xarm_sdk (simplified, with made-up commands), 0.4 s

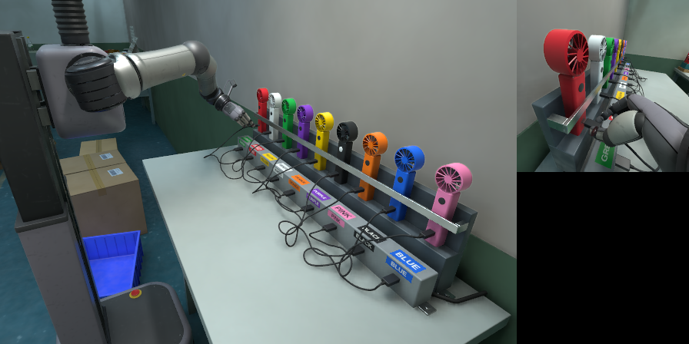R 567 66 924, 69 -11 -72, -13 -99 3, 2, tips 14 29 104, 13 51 105, 5 37 57, -9 35 50. Base. Camera 30 -934 1269, 45 78 -43, 87 -49 1
arm.set_servo_cartesian([567.1, 66.0, 924.0, 177.5, -44.1, -5.5])
arm.set_gripper_position(23)
arm.move_thumb(13.7, 28.8, 104.4)
arm.move_index(13.0, 50.7, 105.4)
arm.move_middle(5.0, 36.6, 56.5)
arm.move_ring(-8.6, 35.0, 50.2)
base.move(0.0, 0.0, 0.0)

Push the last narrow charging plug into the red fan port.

arm.set_servo_cartesian([569.3, 64.6, 923.7, 178.3, -45.0, -5.0])
arm.set_gripper_position(1)
arm.move_thumb(14.5, 36.4, 102.4)
arm.move_index(14.0, 44.2, 103.4)
arm.move_middle(5.0, 36.5, 56.6)
arm.move_ring(-8.6, 35.0, 50.4)
base.move(-0.1, 0.0, 0.0)
